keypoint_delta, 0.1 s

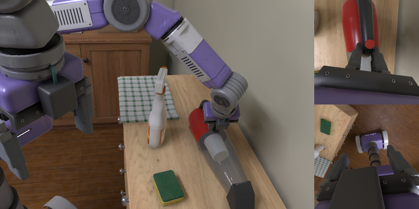R -124 270 249, 0 100 0, -59 0 -81, 94. L 222 547 613, 12 89 43, 99 -12 -1, 25. Camera 676, 4 61 79, 100 -6 0

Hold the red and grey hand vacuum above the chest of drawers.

R499500500500500500500500500 L491507502515498501485502501
